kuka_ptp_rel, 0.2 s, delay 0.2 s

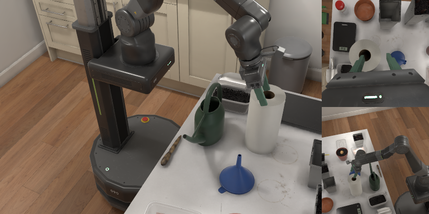R joints 17 39 74 14 47 146, 643 -202 259, 38 7 -92, 17 -99 0, 65. Torso joints 462. Camera 816 -1137 1040, -38 64 -67, 89 46 -6

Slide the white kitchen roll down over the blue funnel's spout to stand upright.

PTP_REL {A1 -1.11, A2 3.39, A3 -4.66, A4 -3.70, A5 7.52, A6 3.03}
